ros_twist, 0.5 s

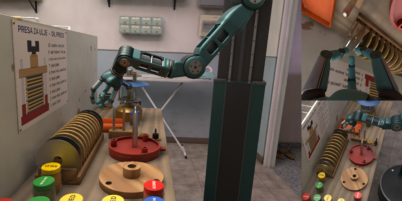R 275 -553 145, 18 -48 -86, 94 35 0, 18, tips 0 -17 152, 15 9 153, -15 9 153. Base. Camera 1209 -4 374, -93 -31 -20, -33 94 4

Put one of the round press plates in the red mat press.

twist: {linear: {x: -0.111, y: -0.029, z: 0.000}, angular: {x: 0.00, y: 0.00, z: -0.12}}
gripper: {position: 0.018}
thumb: {thumb_x: 0.000, thumb_y: 0.000, thumb_z: 0.000}
index: {index_x: 0.000, index_y: 0.000, index_z: 0.000}
middle: {middle_x: 0.000, middle_y: 0.000, middle_z: 0.000}
cmd_vel: {linear: {x: 0.049, y: 0.001}, angular: {z: 0.099}}
